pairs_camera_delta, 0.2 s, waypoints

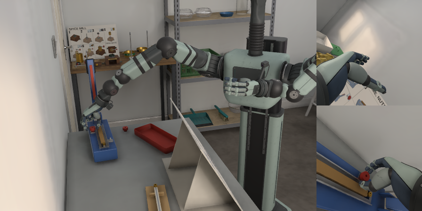R -294 98 1596, 4 93 37, -100 6 -4, 32, tips 13 16 104, 20 61 105, 6 61 104, -8 35 50. L 239 -82 1250, -97 -20 12, 17 -28 94, 81, tips 13 10 103, 18 -89 104, 3 -89 105, -11 -90 102. Base. Camera 755, -4 -93 -37

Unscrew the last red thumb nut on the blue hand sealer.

R: position x=+0 y=+0 z=+0 rotation rx=+1.4 ry=+18.3 rz=+7.7 grip=-1 thumb thumb_x=+0 thumb_y=+1 thumb_z=+0 index index_x=+0 index_y=+0 index_z=+0 middle middle_x=+0 middle_y=+0 middle_z=+1 ring ring_x=+0 ring_y=-1 ring_z=+5 | L: position x=+0 y=+0 z=+0 | base forward=+0 left=+0 turn_left=+0.0
